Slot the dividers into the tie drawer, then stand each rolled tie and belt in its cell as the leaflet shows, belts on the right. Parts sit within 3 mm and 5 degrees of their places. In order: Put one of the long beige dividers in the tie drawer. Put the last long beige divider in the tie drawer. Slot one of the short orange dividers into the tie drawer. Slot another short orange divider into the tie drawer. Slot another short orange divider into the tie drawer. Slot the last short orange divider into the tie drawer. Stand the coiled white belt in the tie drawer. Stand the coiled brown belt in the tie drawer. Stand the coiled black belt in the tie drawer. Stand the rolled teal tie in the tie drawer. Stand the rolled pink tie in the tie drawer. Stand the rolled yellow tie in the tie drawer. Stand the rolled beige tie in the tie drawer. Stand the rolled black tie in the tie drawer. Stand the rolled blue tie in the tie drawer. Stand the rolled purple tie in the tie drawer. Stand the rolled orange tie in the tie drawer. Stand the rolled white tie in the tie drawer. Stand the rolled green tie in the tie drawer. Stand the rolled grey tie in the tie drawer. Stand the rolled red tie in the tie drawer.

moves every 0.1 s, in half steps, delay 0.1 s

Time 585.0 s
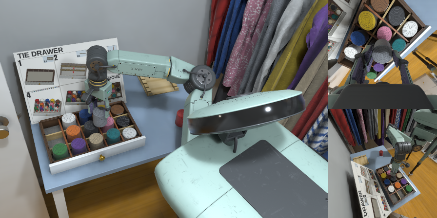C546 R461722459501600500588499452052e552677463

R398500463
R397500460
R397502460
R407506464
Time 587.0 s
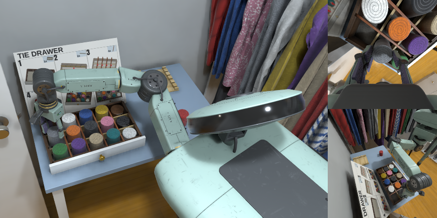C546 R423739444501600500588500452052e511686460

R500522500
R500510500
hold
R500500500
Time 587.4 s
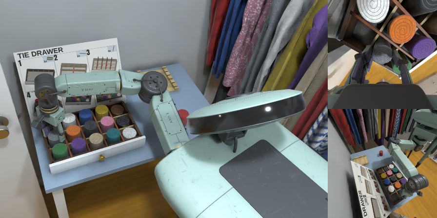C546 R423743444500600500588500452052e511689462

hold
R500500500500500500514
R500500500500500500505
hold
hold
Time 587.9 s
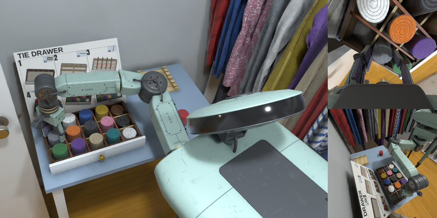C546 R423743444500600500588500452059e511689462

hold
hold
hold
hold
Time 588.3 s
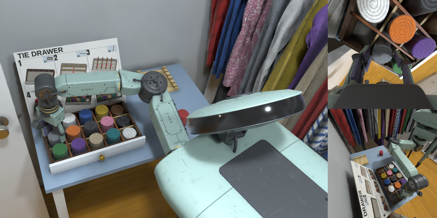C546 R423743444500600500588500452057e511689462

hold
hold
R500486500
R502468501
R509442504
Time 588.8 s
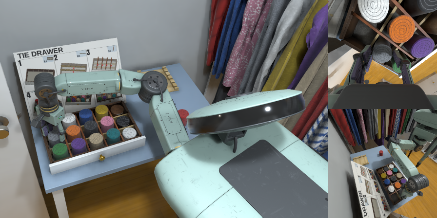C546 R423741444500600500588500452057e511688461

R525428508500500500505
R557446518
R589476530
R608496538
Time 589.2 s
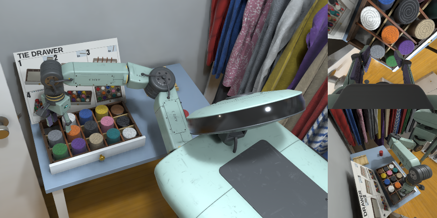C546 R431729447499600500588501452062e517683461

R609500536
R610502537
R609502536
R609502536
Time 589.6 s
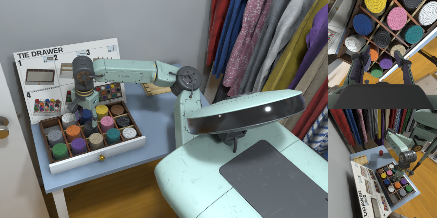C546 R454729455499600500588501452062e541683466

R610502537
R610502537
R607502535
R610500537
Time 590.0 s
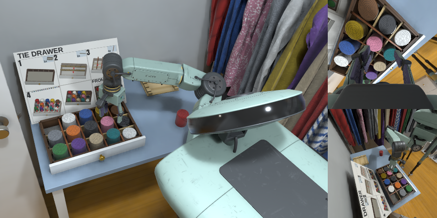C546 R478729462499600500588501452062e564686464

R607500535
R609502536e594514460
R607502535e590488443
R607500535e584492441
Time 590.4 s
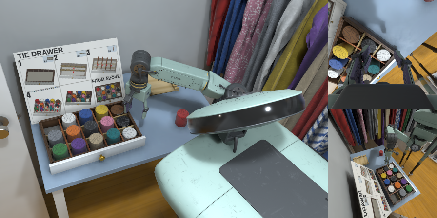C546 R501729470499600500588501452062e586690457

R609500536e579506443
R604500536e569492436
R606500537e564490434
R609500536501500498500
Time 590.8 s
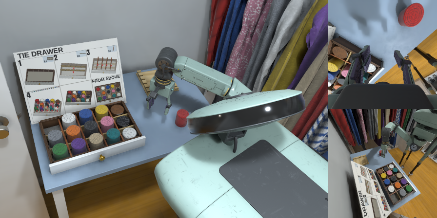C546 R524729478499600500588501452062e603689444

R603502534e548504444
R589506530e536488446
R570510524e526494459
R546524515
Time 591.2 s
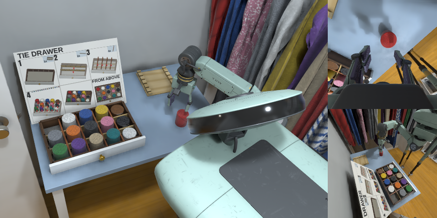C546 R546730485499600500588501452062e615689430

R525538508
R509540504
R502534501
R500520500
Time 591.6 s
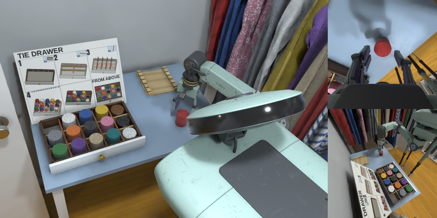C546 R550737486500600500588500452062e617693429

hold
hold
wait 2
R500510500
R500522500
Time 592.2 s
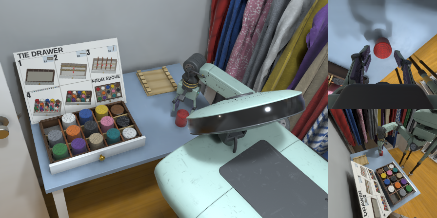C546 R550739486500600500588500452062e617694429

R500528500
R500526500
R500516500
hold
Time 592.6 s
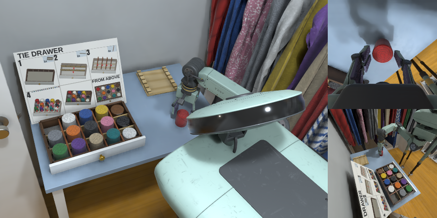C546 R550744486500600500588500452062e618696429

hold
R500500500500500500482
hold
hold
hold
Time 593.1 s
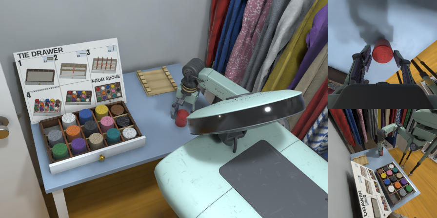C546 R550745486500600500588500452053e618697429

hold
hold
hold
hold
R500486500
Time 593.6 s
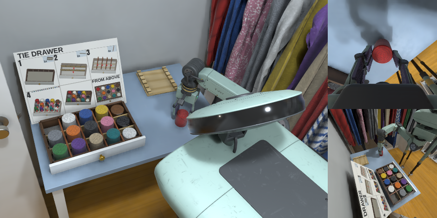C546 R550745486500600500588500452052e618697429

R500466500
R500438500
R496418498
R474414495
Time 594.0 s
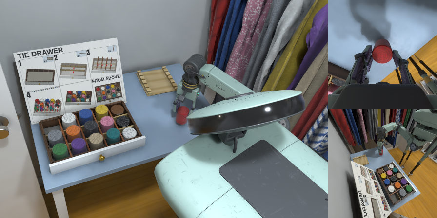C546 R550738487500600500588500452052e617694429

R444428489
R416456483e454454535
R399482480
R394496478
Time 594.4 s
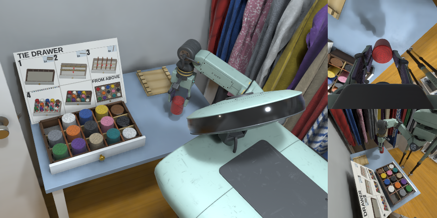C546 R539723484500600500588500452052e610684433

R394500478e442506564
R392500477e434508567
R391500479
R393500480
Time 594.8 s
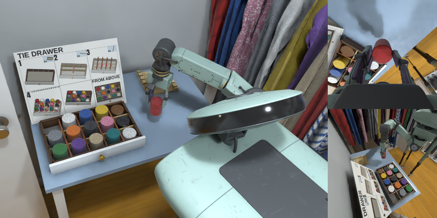C546 R516722480500600500588500452052e597682446

R394500478
R391500479
R391500479e408510547
R394500478e405516544
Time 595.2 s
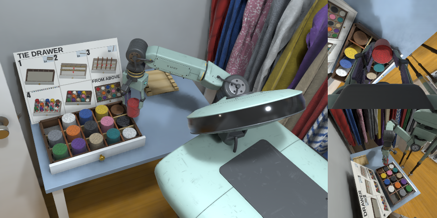C546 R492722475501600500588499452052e579677455

R394500478
R391500479
R393500480
R395500481
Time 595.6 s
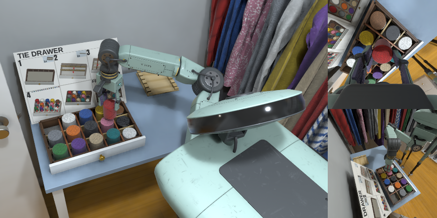C546 R469722470501600500588499452052e557678463

R392500477
R392500477
R391500479
R392500482
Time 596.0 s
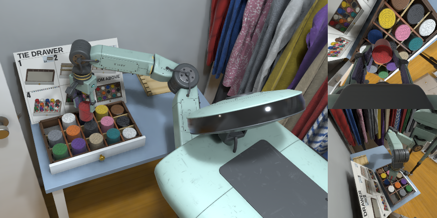C546 R446722466501600500588499452052e534678463

R395500481
R401504481
R413510484
R443516491
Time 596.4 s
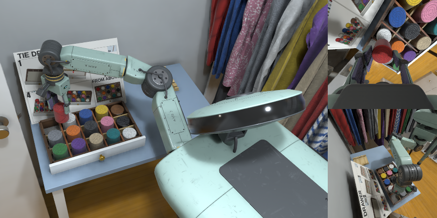C546 R423722461501600499588499452052e511680458

R469518495
R488514502
hold
hold
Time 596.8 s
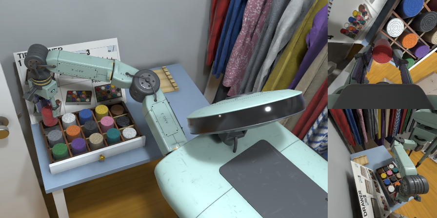C546 R415726459500600500588500452052e503682455

hold
R500510500
R500522500
R500542500
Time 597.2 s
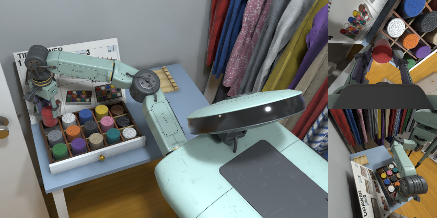C546 R415727460500600500588500452052e504682455

R500554500
R500558500
R502554501
R500538500
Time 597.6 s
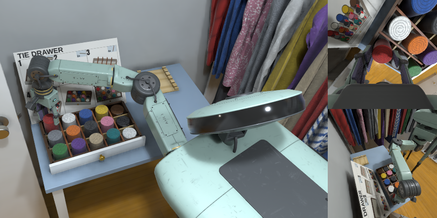C546 R415739460500600500588500452052e505687458

R500520500
R501510498
hold
R500500500
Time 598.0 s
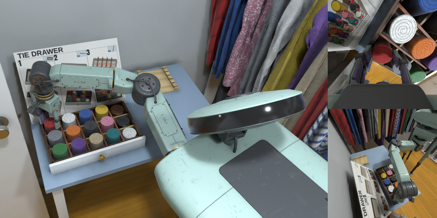C546 R415743460500600500588500452052e505690459

hold
R500500500500500500514
R500500500500500500505
hold
hold
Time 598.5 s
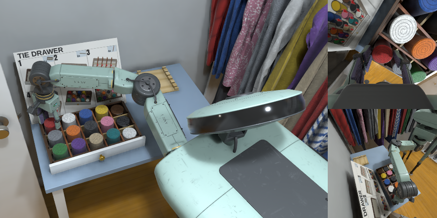C546 R415743460500600500588500452057e505690459

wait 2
R500486500
R501468498
R506442496
R512422492500500500540
